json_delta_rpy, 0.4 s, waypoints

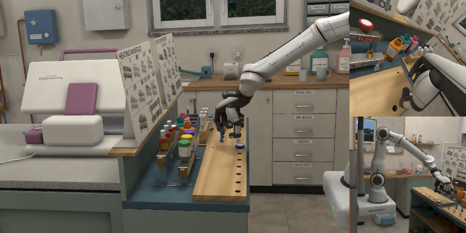R 530 -236 935, 2 0 -100, 61 -80 1, 24, tips 23 35 154, 24 98 156, 9 62 105, -14 57 91, -31 55 84. Base. Camera 450 1349 1435, 17 -95 -25, -98 -17 -5

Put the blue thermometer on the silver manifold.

{"arm": {"position": {"x": -49.6, "y": -21.0, "z": -31.0}, "rotation": {"roll": -0.3, "pitch": 0.4, "yaw": 1.0}, "thumb": {"thumb_x": 0.0, "thumb_y": 0.1, "thumb_z": 0.0}, "index": {"index_x": -0.4, "index_y": 0.0, "index_z": -0.1}, "middle": {"middle_x": 0.0, "middle_y": -0.5, "middle_z": -0.3}, "ring": {"ring_x": 0.0, "ring_y": 0.0, "ring_z": 3.0}, "little": {"little_x": 0.2, "little_y": 0.2, "little_z": 0.8}}, "base": {"forward": 0.1, "left": -0.1, "turn_left": 0.0}}
